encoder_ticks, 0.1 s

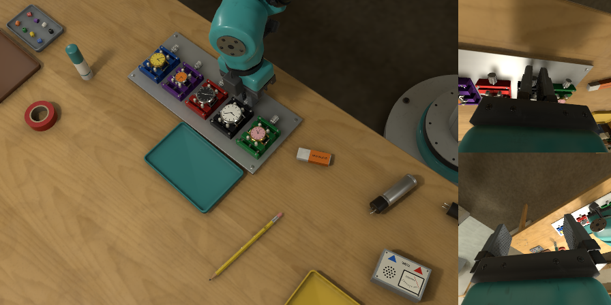R joints -8 19 98 -22 67 18, 577 -306 1120, 0 0 -100, 0 100 0, 94. L joints -22 69 65 -25 60 65, 748 -13 828, -4 8 -100, -46 88 9, 12. Camera 907 503 1699, -8 -43 -90, -93 36 -9
1956,2268,3168,1801,2807,2247,94,1800,2830,2791,1760,2735,2790,12

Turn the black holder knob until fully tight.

1956,2268,3168,1801,2807,2247,94,1788,2884,2698,1727,2876,2803,8
